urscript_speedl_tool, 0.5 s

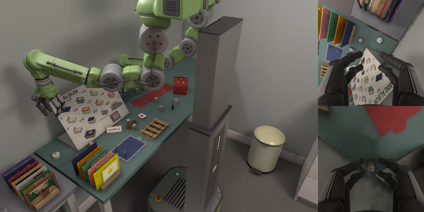R -286 863 1419, -20 98 -4, 21 0 -98, 30, tips 18 -22 147, 18 23 146, -18 23 146, -18 -23 146. L -504 631 891, 0 100 0, -98 0 20, 38, tips 18 27 147, 18 -27 147, -18 -27 147, -18 27 147. Base. Camera 925, -1 56 83, 100 2 0

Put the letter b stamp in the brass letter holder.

speedl(in_tool([-0.006, 0.000, 0.067, 0.00, 0.00, 0.00]), a=5) # right
rq_move(200) # right
set_thumb([0.000, 0.000, 0.000]) # right
set_index([0.000, -0.002, 0.000]) # right
set_middle([0.000, -0.002, 0.000]) # right
set_ring([0.000, 0.002, 0.000]) # right
speedl(in_tool([0.000, 0.000, 0.000, 0.00, 0.00, 0.00]), a=5) # left
rq_move(177) # left
set_thumb([0.000, 0.000, 0.000]) # left
set_index([0.000, 0.000, 0.000]) # left
set_middle([0.000, 0.000, 0.000]) # left
set_ring([0.000, 0.000, 0.000]) # left
set_base([0.000, 0.000, 0.000])
